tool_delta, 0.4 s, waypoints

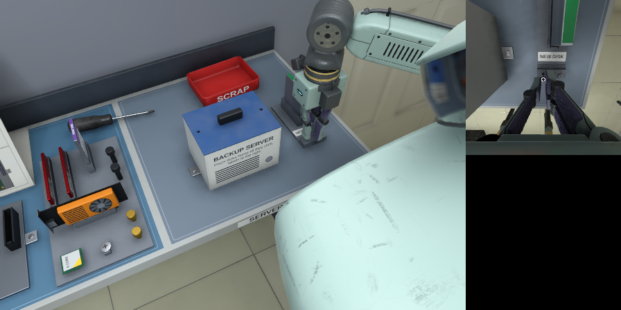R 143 559 532, -1 100 0, 91 1 42, 7. Camera 611, -3 77 64, 100 4 0

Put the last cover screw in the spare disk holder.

R501500506499500501493
